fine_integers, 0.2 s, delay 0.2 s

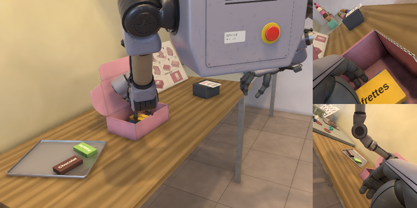R 290 -240 982, 6 34 -94, 16 93 34, 34, tips 15 22 125, 23 71 126, 5 71 125, -13 72 122, -33 72 109. L 595 163 810, 0 0 -100, -65 76 0, 74, tips 15 -2 125, 24 -91 126, 5 -91 125, -11 -40 65, -27 -38 58. Base. Camera -679 341 1387, 91 -18 -37, -22 -97 -6
28966,-24018,98156,2667,30487,5381,3441,1529,2182,12454,2267,7139,12555,500,7107,12494,-1300,7189,12156,-3331,7202,10905,59549,16318,81023,10858,-29455,-19,7358,1547,-201,12476,2448,-9064,12564,500,-9054,12513,-1134,-4018,6480,-2707,-3763,5816,0,0,0

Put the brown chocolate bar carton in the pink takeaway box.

28962,-24018,98157,2669,30490,5381,3463,1482,2116,12451,2235,7176,12570,500,7116,12497,-1304,7207,12175,-3353,7254,10976,59221,16663,86030,11113,-29363,-25,7403,1550,-235,12479,2466,-9088,12562,500,-9081,12514,-1144,-3968,6597,-2716,-3788,5913,1,9,4
